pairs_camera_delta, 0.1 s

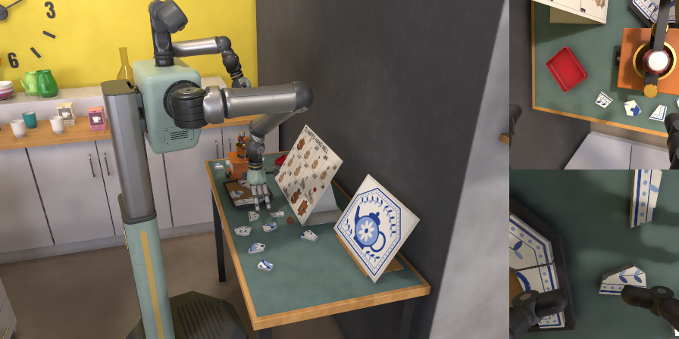R 8 123 1679, 2 90 44, 27 41 -87, 43, tips 0 -31 129, 23 101 131, 0 30 130, -23 103 129. L -24 -299 1941, 37 87 33, -91 40 -4, 126, tips 0 76 145, 23 -103 129, 0 -74 147, -23 -103 129. Base. Camera 903, -3 -90 -44

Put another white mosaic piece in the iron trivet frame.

R: position x=-1 y=+7 z=-9 rotation rx=-0.5 ry=-17.6 rz=-8.7 grip=-1 thumb thumb_x=+0 thumb_y=+0 thumb_z=+0 index index_x=+0 index_y=+2 index_z=-2 middle middle_x=+0 middle_y=+0 middle_z=+0 ring ring_x=+0 ring_y=+0 ring_z=+0 | L: position x=+0 y=+0 z=+0 thumb thumb_x=+0 thumb_y=+0 thumb_z=+0 index index_x=+0 index_y=+0 index_z=+0 ring ring_x=+0 ring_y=+0 ring_z=+0 | base forward=+0 left=+0 turn_left=+0.0
